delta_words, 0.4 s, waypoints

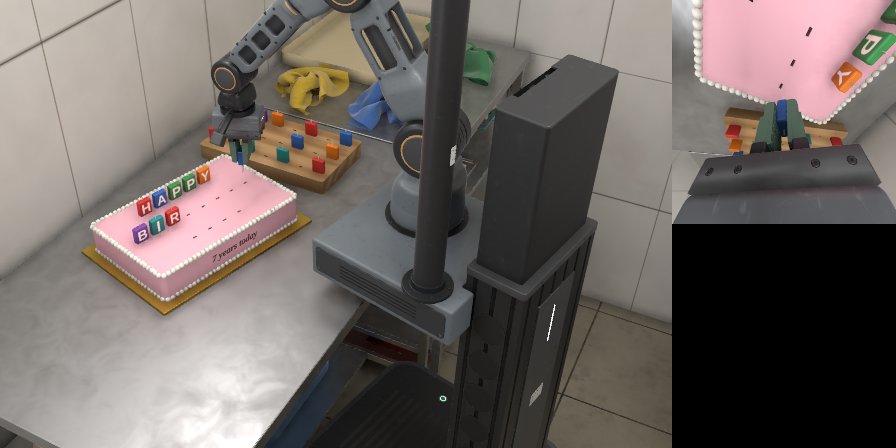R -198 942 1465, 0 100 1, -99 0 12, 11. Base. Camera 1082, 0 61 79, 100 0 0

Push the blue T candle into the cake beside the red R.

R left 77 down 6 near 91 tipnear 1 cw 29 close 11 B500500500
